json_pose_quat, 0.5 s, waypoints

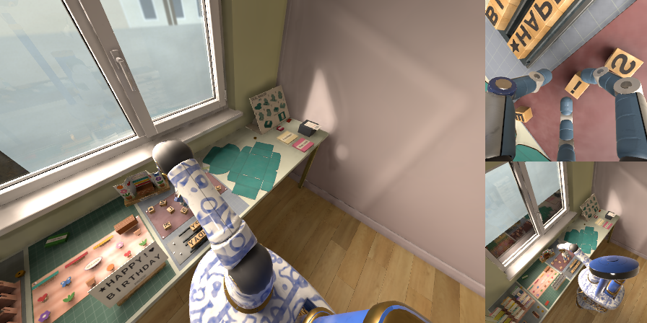R 491 -71 802, -41 -14 -90, 86 27 -43, 43, tips 0 -29 147, 26 15 147, -25 15 146. Base. Head -46 44. Camera -3 92 1536, 50 -52 -69, -72 -69 0
{"arm": {"position": [0.491, -0.071, 0.802], "rotation": [0.128, -0.575, -0.788, 0.181], "gripper": 0.043, "thumb": [0.000, -0.029, 0.147], "index": [0.026, 0.015, 0.147], "middle": [-0.025, 0.015, 0.146]}, "base": [0.000, 0.000, 0.000], "head": [-0.803, 0.767]}

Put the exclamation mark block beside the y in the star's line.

{"arm": {"position": [0.491, -0.071, 0.794], "rotation": [0.129, -0.578, -0.786, 0.180], "gripper": 0.023, "thumb": [0.000, -0.018, 0.144], "index": [0.013, 0.008, 0.142], "middle": [-0.014, 0.008, 0.142]}}
